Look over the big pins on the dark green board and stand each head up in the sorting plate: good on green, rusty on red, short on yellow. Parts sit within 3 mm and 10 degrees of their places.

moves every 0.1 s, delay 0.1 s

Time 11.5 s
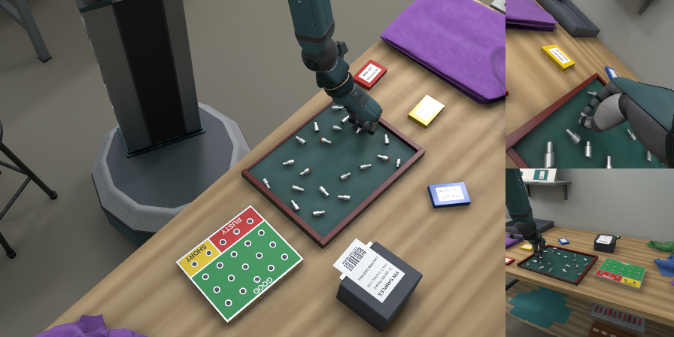C558 R559778455504600507583500444002t515533625i516557626m506543575e503643479

R500500501497495502500
R501500502491486505500m500500498
R501500504484476507500t500501500
R501501505478467508500
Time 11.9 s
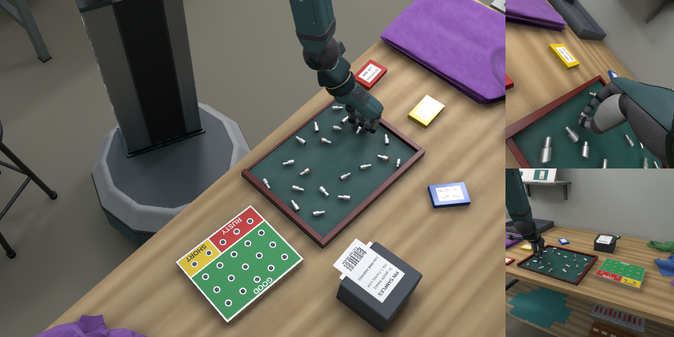C558 R559778455500600499589500455003t515532624i516557626m506544573e503643479

R500502506473463507500
R498503506470463504500
R497504507467465500500i500499500
R496505506465468496500
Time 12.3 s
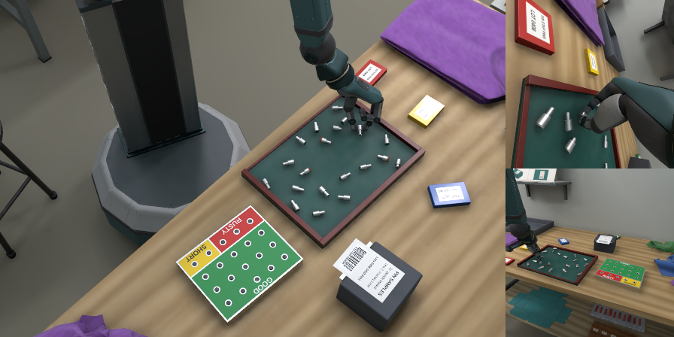C558 R559778456502592461600499504003t515533624i516557625m506544573e505644482

R496506505467474493500
R496506504472482492500
R496504502481489494500
hold
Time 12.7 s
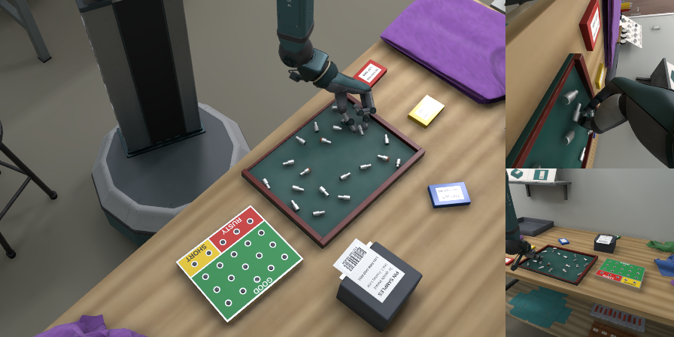C558 R558778456527566430593500536003t515533624i516557626m506544573e506652485

hold
hold
R499503500498500497500i500499500
R499504500496499494500t500499500i500499500
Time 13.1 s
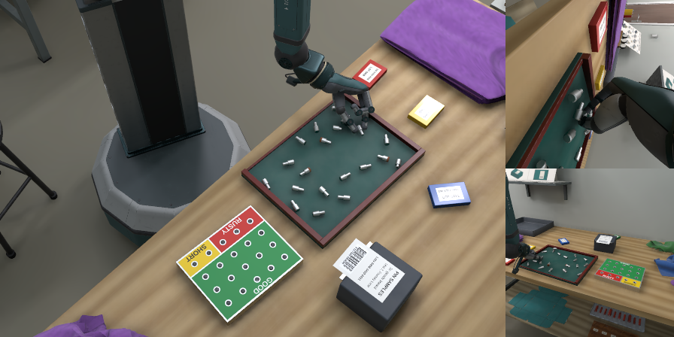C558 R558779456530563428592500538003t515533624i516557626m506544573e506655485

R499504501t500498500i500502500
R500503500499500498500t501497500i500503500
hold
R500503500500500500500t501498500
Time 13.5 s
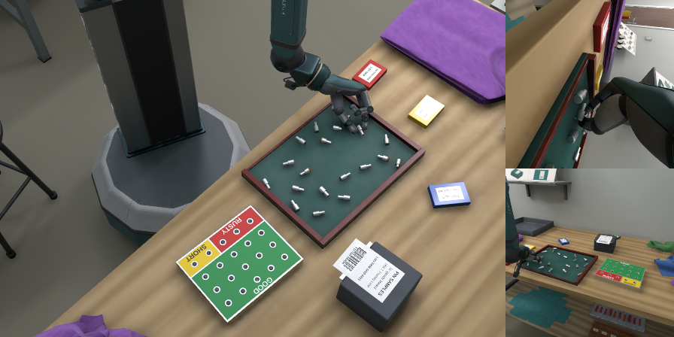C558 R558779456534558426592496539004t514532624i516558625m506544573e506658485

Ri499503500
Rt501504501i500496501m500500502
hold
Ri501494500
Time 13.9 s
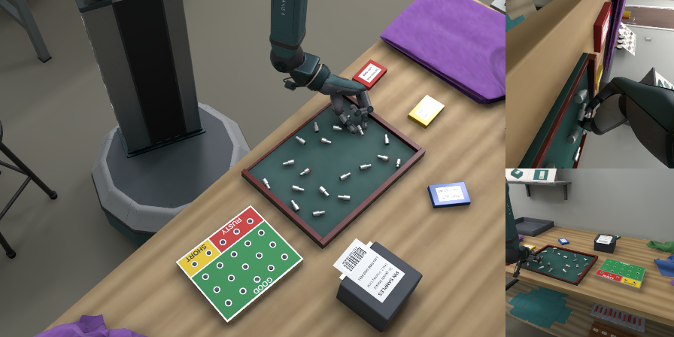C558 R558779456534558426592496539003t514532624i516557626m506543574e506659485

Rt501503499i501495498
Rt502507497i501491496m500500498
Rt502512496i502488495m500500497
Ri502487495m500500497
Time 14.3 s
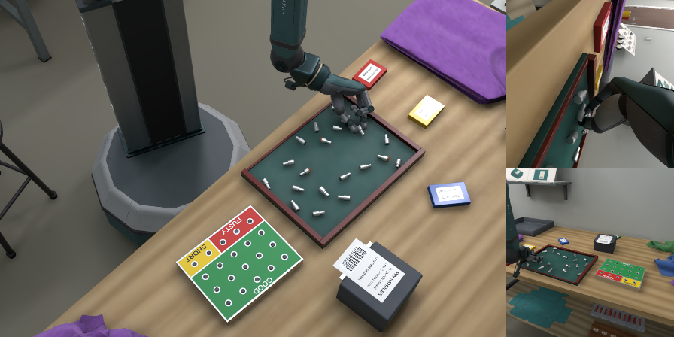C558 R558779456534558426592496539002t514533624i516556626m506544573e506659485

Rm500500497
Rt502510497m500500497
Rm500500497
Rm500500497
R499502500
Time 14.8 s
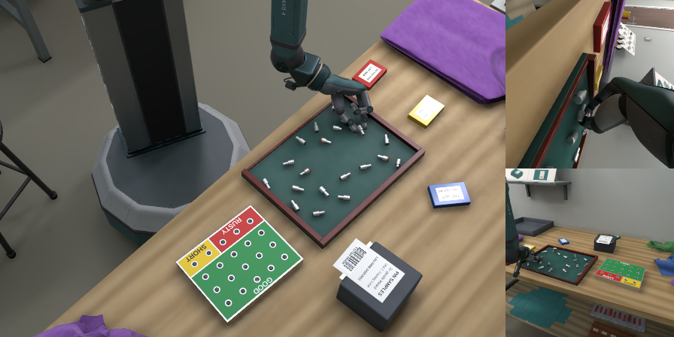C558 R558779456534558426592496539001t514534624i516556626m506544569e506659485

R499499500m500500497
R499494499
R500487499502501500500m500500497
R501482499505503499500t501507498i501491497m500500497
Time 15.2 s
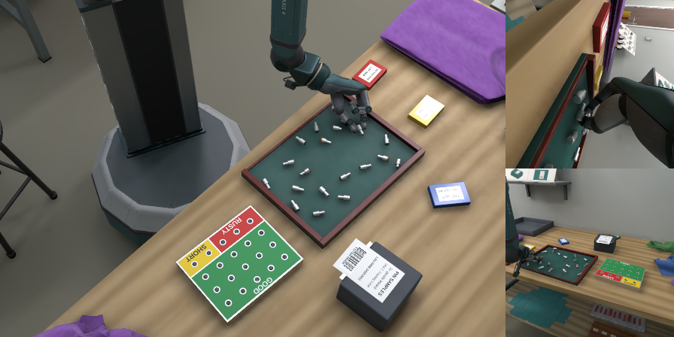C558 R558778456534558426592496539001t515533624i516555626m506544566e506657485

R502479498514508496500t501505499i501494498m500501498
R503477497523514493500m500500501
R504478495529518491500m500500502
R503481494532521491500m500500502
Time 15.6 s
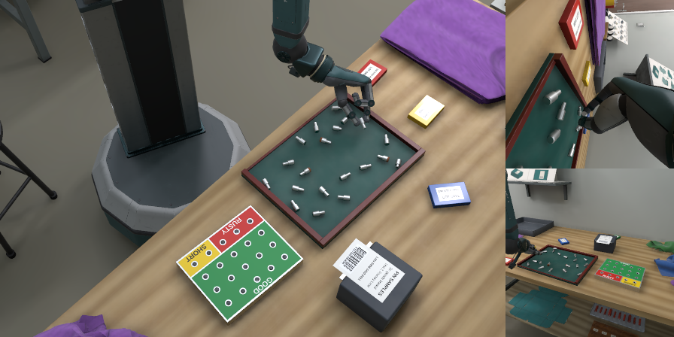C558 R559770456530569434595485528003t515532624i516555626m506544564e506648484

R503484493533522490500
R503486492532523490500
R501489491531523490500t501507498m500500501
R500490491531524490500
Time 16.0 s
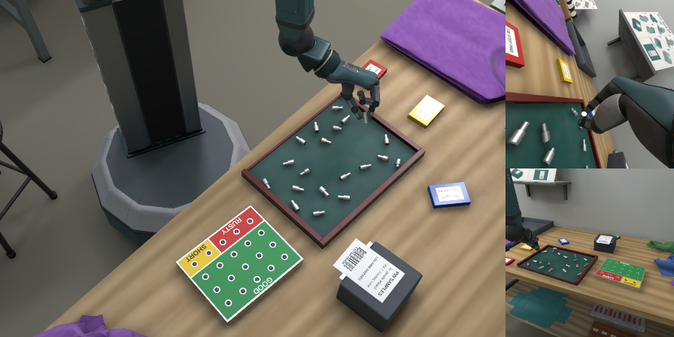C558 R560764455525589463594469487003t515532625i516555626m506544566e503639482

R499492491530525489500
R499494488530526489500
R495497478528527489500
R491498466526528489500
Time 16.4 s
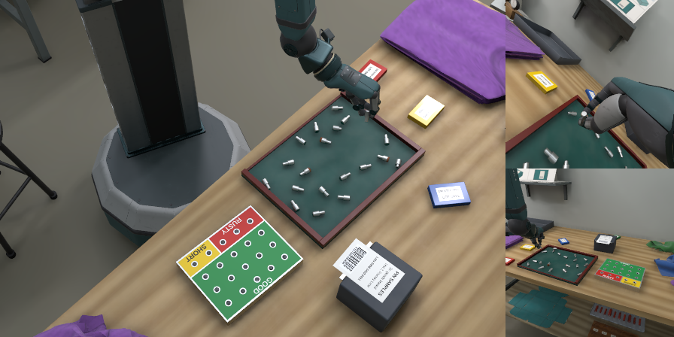C558 R560761452531595493577471443002t515532624i516555626m506544566e501635479

R485500452522529490500i501493498
R480500441519528491500t500506499i501494499
R474501435514526492500
R470501434511524493500t500507498i501493497
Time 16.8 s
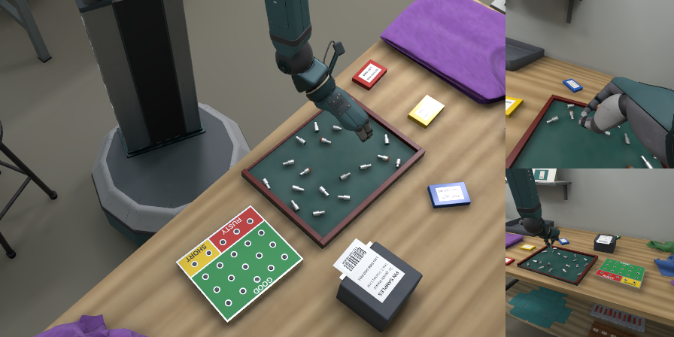C558 R555761435546589509544486411002t515532624i516555626m506544566e495636470

R466502434508522494500t501508498i501492497m500500499
R464502435506520495500t501509497i501491496m500500498
R461503437504517497500t502510497i502490497m500500497
R459502439502515498500t502511497
